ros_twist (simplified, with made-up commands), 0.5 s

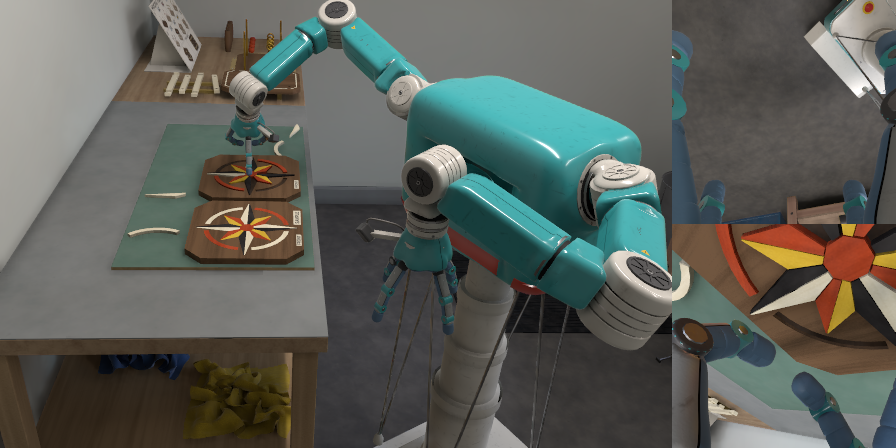R 267 -656 96, -20 -46 -87, 91 -41 0, 19, tips 0 -16 111, 99 0 106, 0 16 111, -95 0 110. L 405 206 199, 0 0 -100, 0 -100 0, 126, tips 0 73 123, 73 0 123, 0 -73 123, -73 0 123. Base. Camera 972 802 793, -49 -71 -50, -84 54 5

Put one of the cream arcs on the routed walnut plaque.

right_twist: {linear: {x: -0.142, y: -0.105, z: -0.047}, angular: {x: 0.63, y: -0.30, z: -0.13}}
right_gripper: {position: 0.000}
right_thumb: {thumb_x: 0.000, thumb_y: 0.009, thumb_z: -0.006}
right_index: {index_x: -0.003, index_y: 0.000, index_z: 0.002}
right_middle: {middle_x: 0.000, middle_y: -0.016, middle_z: -0.010}
right_ring: {ring_x: 0.003, ring_y: 0.000, ring_z: 0.002}
left_twist: {linear: {x: 0.000, y: 0.000, z: 0.000}, angular: {x: 0.00, y: 0.00, z: 0.00}}
left_gripper: {position: 0.126}
left_thumb: {thumb_x: 0.000, thumb_y: 0.000, thumb_z: 0.000}
left_index: {index_x: 0.000, index_y: 0.000, index_z: 0.000}
left_middle: {middle_x: 0.000, middle_y: 0.000, middle_z: 0.000}
left_ring: {ring_x: 0.000, ring_y: 0.000, ring_z: 0.000}
cmd_vel: {linear: {x: 0.000, y: 0.000}, angular: {z: 0.000}}
